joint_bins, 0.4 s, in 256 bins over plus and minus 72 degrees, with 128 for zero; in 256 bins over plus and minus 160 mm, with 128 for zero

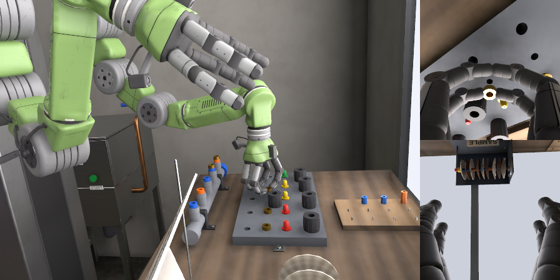R joints 30 -5 54 100 66 -121 -64, 568 -362 367, 82 0 -57, 0 100 0, 126, tips 18 -74 147, 18 74 147, -18 74 147, -18 -74 147. L joints -15 10 29 62 135 126 26, 539 75 18, 0 0 -100, 57 82 0, 0, tips 18 8 130, 18 -4 130, -18 -15 130, -18 15 130. Torso joints 732. Base. Camera 613 -794 409, -22 94 -26, 97 20 -10

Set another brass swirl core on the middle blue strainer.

128 128 128 128 128 128 128 255 128 128 128 128 128 128 128 128 128 128 128 128 126 108 149 141 111 153 113 0 128 131 129 128 124 130 128 124 130 128 132 130 128 128 128 128
